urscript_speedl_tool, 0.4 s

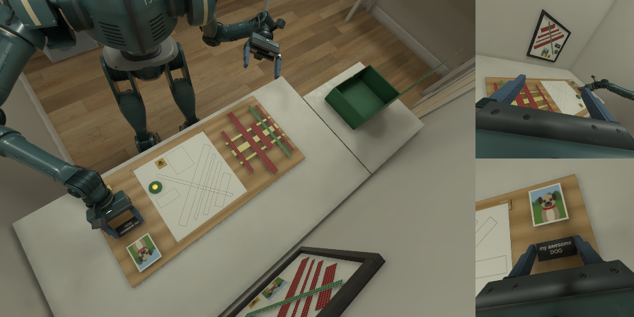R -250 771 35, 35 81 -47, -80 0 -60, 74. L 168 562 547, -7 7 -100, -97 -26 5, 110. Base. Camera 802, 14 93 35, 99 -15 0

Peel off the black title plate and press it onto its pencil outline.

speedl(in_tool([0.023, -0.013, -0.035, 0.00, 0.00, 0.00]), a=5) # right
rq_move(86) # right
speedl(in_tool([0.000, 0.000, 0.000, 0.00, 0.00, 0.00]), a=5) # left
rq_move(0) # left
set_base([0.000, 0.000, 0.000])
